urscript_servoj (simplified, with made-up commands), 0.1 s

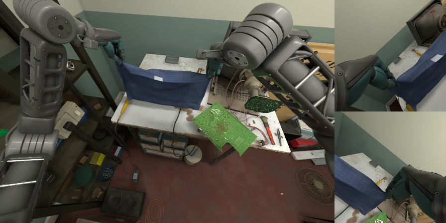R joints 91 31 -63 99 51 -94 56, 608 -91 1052, 20 -1 -98, 98 3 20, 0, tips 16 40 125, 21 53 126, 3 46 125, -13 47 122. L joints 68 36 -25 98 50 -95 14, 625 246 1059, 21 -1 -98, -94 29 -21, 0, tips 15 -40 125, 22 -51 126, 4 -48 126, -13 -47 122. Torso joints 166. Base. Head 8 55. Camera 231 10 1320, 57 8 -82, 14 -99 0
right: servoj([1.5965, 0.5328, -1.1055, 1.7289, 0.8936, -1.6405, 0.9718])
right: rq_move(255)
right: set_thumb([0.016, 0.040, 0.125])
right: set_index([0.021, 0.053, 0.126])
right: set_middle([0.003, 0.046, 0.125])
right: set_ring([-0.013, 0.047, 0.122])
left: servoj([1.1800, 0.6201, -0.4431, 1.7115, 0.8658, -1.6630, 0.2389])
left: rq_move(255)
left: set_thumb([0.015, -0.040, 0.125])
left: set_index([0.022, -0.051, 0.126])
left: set_middle([0.004, -0.048, 0.126])
left: set_ring([-0.013, -0.047, 0.122])
set_torso([0.166])
set_base([0.000, 0.000, 0.0000])
set_head([0.1397, 0.9602])

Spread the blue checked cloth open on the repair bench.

right: servoj([1.5948, 0.5336, -1.1061, 1.7306, 0.8925, -1.6395, 0.9725])
right: set_thumb([0.022, 0.085, 0.097])
right: set_index([0.018, 0.024, 0.111])
right: set_middle([0.006, 0.034, 0.117])
left: set_thumb([0.022, -0.084, 0.097])
left: set_index([0.017, -0.021, 0.109])
left: set_middle([0.005, -0.034, 0.117])
set_head([0.1409, 0.9602])
